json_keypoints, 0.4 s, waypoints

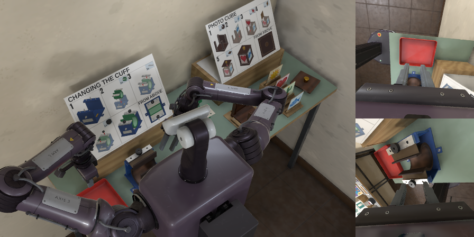R 396 -156 210, -10 54 -83, -25 -83 -51, 39. L 398 190 285, 0 0 -100, 100 5 0, 26. Base. Camera -400 411 1572, 50 -39 -77, -59 -80 2
{"right": {"points": [407.3, -220.9, 309.8, 403.0, -131.3, 224.7, 388.4, -180.3, 194.6]}, "left": {"points": [397.8, 189.8, 405.2, 420.8, 191.4, 285.3, 375.1, 189.1, 285.2]}, "base": [0.0, 0.0, 0.000]}

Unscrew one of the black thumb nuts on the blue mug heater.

{"right": {"points": [375.6, -99.9, 326.7, 354.0, -36.9, 222.6, 362.5, -92.6, 204.0]}, "left": {"points": [397.4, 190.5, 405.2, 420.5, 191.9, 285.3, 374.7, 189.6, 285.2]}, "base": [0.0, -0.1, 0.000]}
